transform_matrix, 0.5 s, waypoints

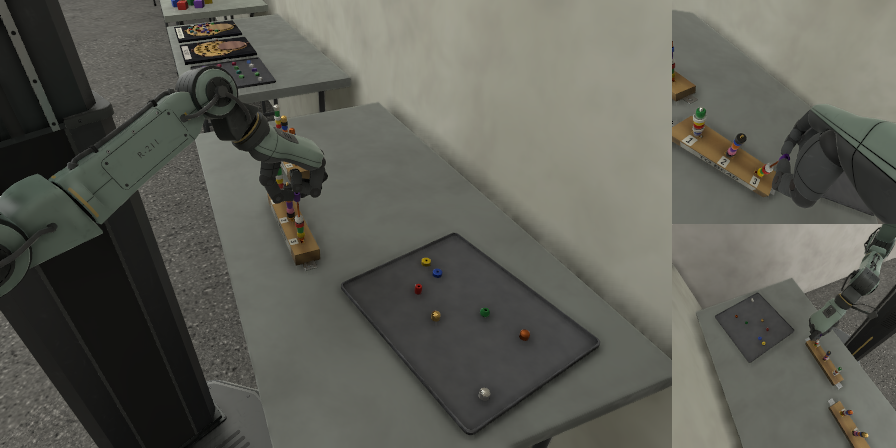R 79 347 124, 0 0 -100, 39 92 0, 0, tips 22 41 129, 25 68 131, 8 53 78, -13 50 69. Base. Camera 635 -65 594, -59 53 -61, 69 73 -3
matrix: -0.919 0.395 -0.002 0.079 0.395 0.919 0.001 0.347 0.002 0.000 -1.000 0.124; gripper: 0.000; thumb: 0.022 0.041 0.129; index: 0.025 0.068 0.131; middle: 0.008 0.053 0.078; ring: -0.013 0.050 0.069
base: 0.000 0.000 0.000

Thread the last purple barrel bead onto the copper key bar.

matrix: -0.919 0.394 -0.003 0.079 0.394 0.919 0.001 0.348 0.003 0.000 -1.000 0.118; thumb: 0.023 0.043 0.128; index: 0.025 0.065 0.130; middle: 0.008 0.053 0.080; ring: -0.013 0.050 0.072
